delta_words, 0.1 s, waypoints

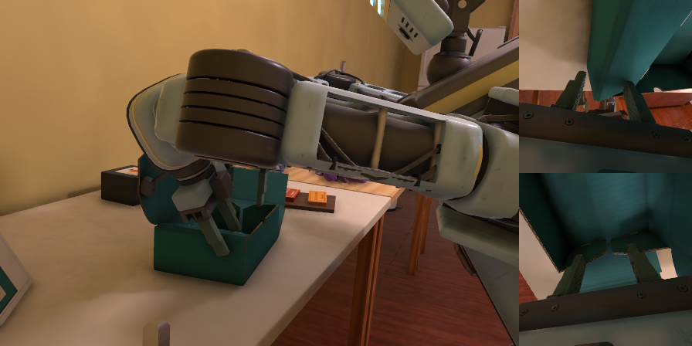R -16 269 995, -1 100 1, -96 -1 29, 61. L -37 275 763, 43 88 20, 25 -33 91, 56. Base. Camera 1135, 1 21 98, 100 -6 0

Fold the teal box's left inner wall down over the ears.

R right 1 down 7 cw 1 close 1 L right 1 down 6 away 2 tipnear 1 B500500500
